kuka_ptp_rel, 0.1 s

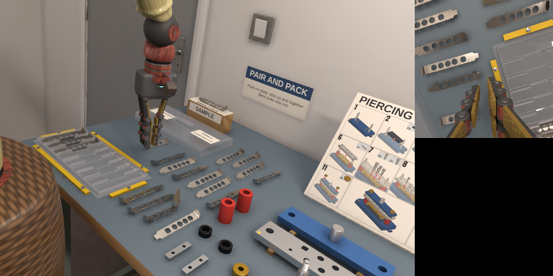R joints -4 4 37 107 0 31 -72, 477 37 75, 0 0 -100, -97 25 1, 13. Torso joints 243. Base. Camera -69 -593 485, 70 57 -42, 68 -72 16

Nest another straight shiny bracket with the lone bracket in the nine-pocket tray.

PTP_REL {A1 0.50, A2 0.13, A3 -0.09, A4 -0.16, A5 -0.01, A6 0.20, A7 -4.43}
